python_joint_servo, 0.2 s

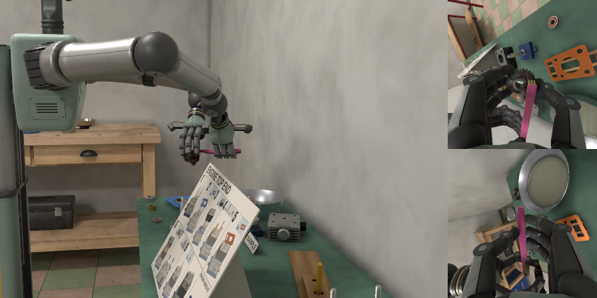R joints 100 45 -112 109 -27 2 -96, 587 -32 234, 30 65 -69, -20 -67 -72, 7, tips 0 -13 143, 23 12 146, 0 12 146, -23 11 146. L joints 83 40 -90 105 -53 21 48, 473 -4 212, -19 -66 -73, 31 66 -68, 44, tips 0 29 145, 23 -24 146, 0 -33 147, -23 -25 145. Torso joints 782. Base. Camera 281 -1614 512, 18 97 -17, 98 -18 1
right.servo_j([1.740, 0.782, -1.953, 1.909, -0.479, 0.040, -1.676])
right.gripper.move(0.007)
right.move_thumb(0.000, -0.013, 0.143)
right.move_index(0.023, 0.012, 0.146)
right.move_middle(0.000, 0.012, 0.146)
right.move_ring(-0.023, 0.011, 0.146)
left.servo_j([1.453, 0.698, -1.567, 1.838, -0.927, 0.374, 0.831])
left.gripper.move(0.044)
left.move_thumb(0.000, 0.029, 0.145)
left.move_index(0.023, -0.024, 0.146)
left.move_middle(0.000, -0.033, 0.147)
left.move_ring(-0.023, -0.025, 0.145)
torso.move(0.782)
base.move(0.000, 0.000, 0.000)

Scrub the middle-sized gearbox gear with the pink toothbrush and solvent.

right.servo_j([1.737, 0.786, -1.955, 1.906, -0.477, 0.043, -1.682])
right.gripper.move(0.000)
right.move_thumb(0.000, 0.019, 0.123)
right.move_index(0.023, -0.010, 0.135)
right.move_middle(0.000, -0.010, 0.135)
right.move_ring(-0.023, -0.010, 0.135)
left.gripper.move(0.029)
left.move_thumb(0.000, 0.012, 0.140)
left.move_index(0.023, -0.021, 0.145)
left.move_middle(0.000, -0.015, 0.143)
left.move_ring(-0.023, -0.019, 0.144)
